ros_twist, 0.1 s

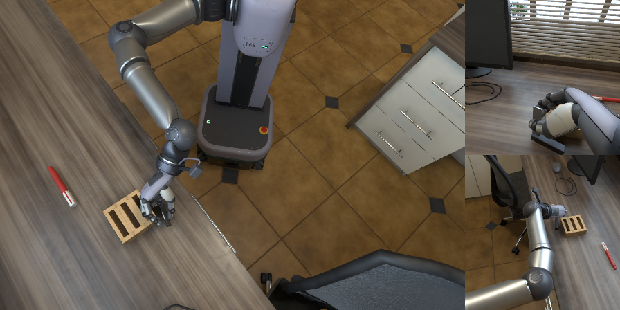R 684 -177 426, 60 34 -73, 50 -87 0, 14, tips 13 26 104, 20 52 106, 5 52 105, -8 34 56. Camera 797 -73 1086, -41 5 -91, -11 99 11

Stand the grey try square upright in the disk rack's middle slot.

twist: {linear: {x: 0.000, y: 0.000, z: 0.000}, angular: {x: 0.00, y: 0.00, z: 0.00}}
gripper: {position: 0.006}
thumb: {thumb_x: 0.000, thumb_y: 0.011, thumb_z: 0.000}
index: {index_x: 0.000, index_y: -0.021, index_z: 0.003}
middle: {middle_x: 0.000, middle_y: -0.017, middle_z: 0.002}
ring: {ring_x: 0.000, ring_y: 0.000, ring_z: 0.000}
